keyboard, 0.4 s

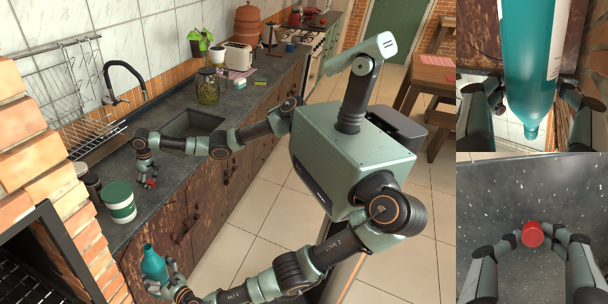R -340 860 896, 0 100 0, -49 0 -87, 27, tips 0 -23 145, 12 22 147, -12 21 146. L -255 934 532, -73 13 67, -68 -3 -73, 66, tips 0 45 145, 12 -38 147, -12 -37 147. Camera 1025, 0 61 79, 100 -1 0

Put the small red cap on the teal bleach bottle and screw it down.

R> r2 x15 middle 0 -2 0 L> x15
